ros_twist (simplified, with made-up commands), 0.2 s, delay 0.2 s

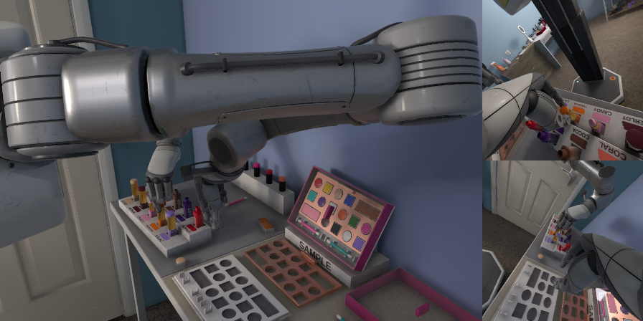R 403 -96 162, 0 0 -100, 37 93 0, 14, tips 15 30 134, 16 72 136, 7 47 80, -11 43 71. L 450 159 84, 0 0 -100, 78 62 0, 6, tips 16 -35 135, 17 -67 136, 7 -47 80, -11 -43 71. Camera -79 -683 614, 64 66 -39, 71 -71 -3

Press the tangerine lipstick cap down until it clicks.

right_twist: {linear: {x: 0.000, y: 0.000, z: 0.000}, angular: {x: 0.00, y: 0.00, z: 0.00}}
right_gripper: {position: 0.013}
right_thumb: {thumb_x: 0.000, thumb_y: 0.000, thumb_z: 0.000}
right_index: {index_x: 0.000, index_y: 0.000, index_z: 0.000}
right_middle: {middle_x: 0.000, middle_y: 0.000, middle_z: 0.000}
right_ring: {ring_x: 0.000, ring_y: 0.000, ring_z: 0.000}
left_twist: {linear: {x: 0.000, y: 0.002, z: 0.011}, angular: {x: 0.00, y: 0.00, z: 0.00}}
left_gripper: {position: 0.000}
left_thumb: {thumb_x: 0.000, thumb_y: -0.009, thumb_z: -0.002}
left_index: {index_x: 0.001, index_y: 0.006, index_z: -0.002}
left_middle: {middle_x: 0.000, middle_y: 0.000, middle_z: -0.006}
left_ring: {ring_x: 0.000, ring_y: 0.000, ring_z: -0.009}
